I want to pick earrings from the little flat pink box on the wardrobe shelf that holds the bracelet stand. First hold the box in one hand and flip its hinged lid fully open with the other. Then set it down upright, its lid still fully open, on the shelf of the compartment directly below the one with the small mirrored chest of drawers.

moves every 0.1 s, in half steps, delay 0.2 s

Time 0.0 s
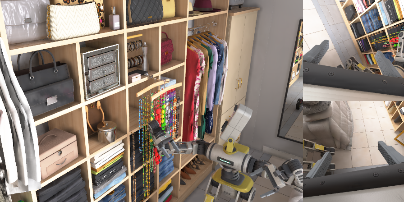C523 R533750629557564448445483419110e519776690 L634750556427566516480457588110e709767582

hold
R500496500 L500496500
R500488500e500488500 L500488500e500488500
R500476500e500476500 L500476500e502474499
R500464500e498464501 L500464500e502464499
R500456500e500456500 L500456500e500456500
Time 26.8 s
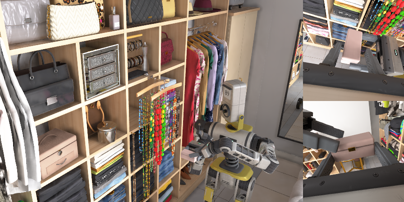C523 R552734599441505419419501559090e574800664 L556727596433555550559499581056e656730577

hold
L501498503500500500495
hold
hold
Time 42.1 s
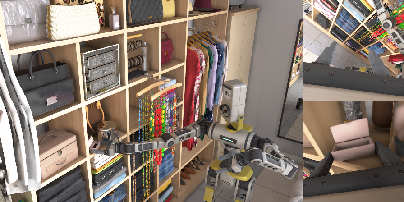C523 R410747645401505514514500599098e525752676 L586729571431556545530465589074e680734573

R516496495
R534496495
R548492491
R558484486500500500505
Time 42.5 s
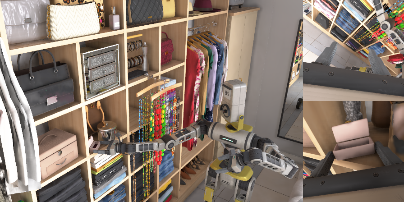C523 R413746644401505513513500599098e526760676 L586729571431556545530465589074e680734573

R565478478e520544492
R566472474500502500503e518528489
R560472472
R556474473502500501503
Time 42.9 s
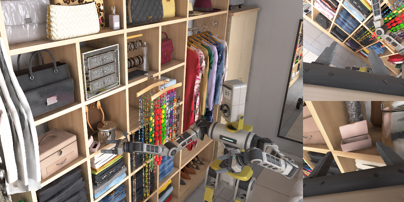C523 R427742640401506514514500599106e531771674 L586729571431556545530465589074e680734573

R550476477
R543478481
R535484485
R530486487
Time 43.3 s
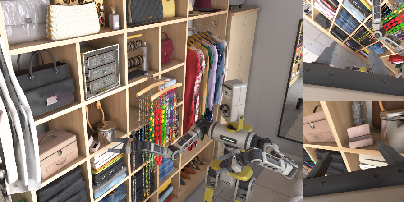C523 R438737635401505513513500599109e535774671 L586729571431556545530465589074e680734573

R518492491
hold
hold
hold
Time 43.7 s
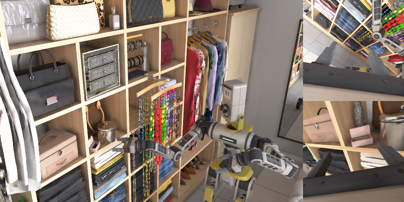C523 R442735633401505514514499599109e536774669 L586729571431556545530465589074e680734573

hold
hold
hold
hold
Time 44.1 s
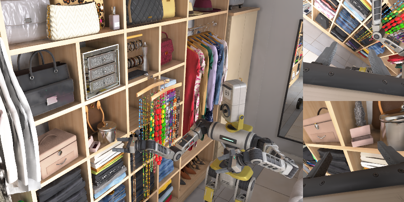C523 R442735633401505514514499599109e536774669 L586729571431556545530465589074e680734573

hold
hold
hold
hold
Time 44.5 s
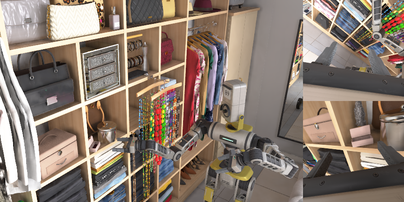C523 R442735633401505514514499599109e536774669 L586729571431556545530465589074e680734573

done
